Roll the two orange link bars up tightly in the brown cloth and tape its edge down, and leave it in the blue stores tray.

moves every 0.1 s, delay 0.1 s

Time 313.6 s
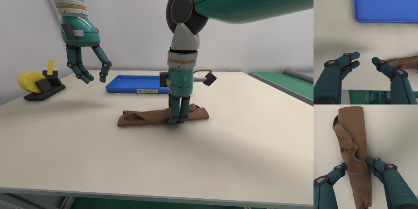C535 R514554308501600501509501400040t500450645i512507647m488509647e573478266 L452531328500600500600500493028t500523645i512478646m488478647e390444298 E526534

hold
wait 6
R501499502498501500500 L483494513499498506500
R502498504496502500500 L467488527498495513500
R502497505495502500500 L460486533497494516500
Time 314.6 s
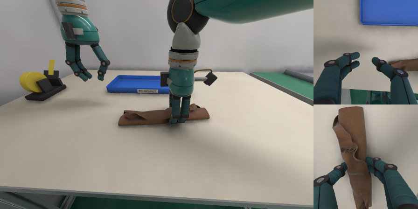C535 R515553309501600499508499400040t500450645i512507647m488509648e573478266 L447529332494600499600506495028t500523645i512478646m488478647e390444299 E526534

R502497505495502500500 L460486532497495516500
R502496504495503500500 L460486532497495516500
R503496504496503500500 L461488532497495516500e515499511
R502496504496503500500 L463491531498495515500
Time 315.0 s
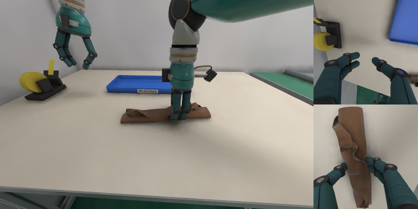C535 R516552310501600491504491400040t500450645i512507647m488509648e570478267 L430523346472596493596529502028t500523645i512478646m488478647e393444301 E526534

R502496505495502500500 L466492529498496514500
R502496505495502501500 L469494525498496513500
R502496505495503500500 L472496522499496512500
R502497505495503500500 L474498521499497511500
